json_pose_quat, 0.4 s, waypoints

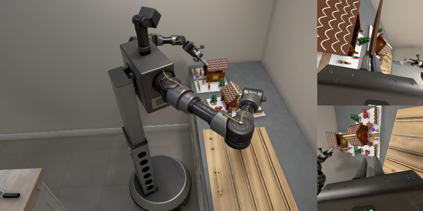R 460 -330 267, 32 56 -77, -2 -80 -59, 19. L 604 229 184, 36 -79 -50, -28 -60 75, 6. Base. Camera -279 -1054 1189, 24 70 -67, 91 -41 -10
{"right": {"position": [0.460, -0.330, 0.267], "rotation": [0.307, -0.938, 0.062, -0.151], "gripper": 0.019}, "left": {"position": [0.604, 0.229, 0.184], "rotation": [0.445, 0.865, -0.044, 0.228], "gripper": 0.006}, "base": [0.000, 0.000, 0.000]}

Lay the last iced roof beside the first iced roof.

{"right": {"position": [0.461, -0.330, 0.266]}, "left": {"position": [0.600, 0.245, 0.156], "rotation": [0.450, 0.863, -0.026, 0.226], "gripper": 0.004}}
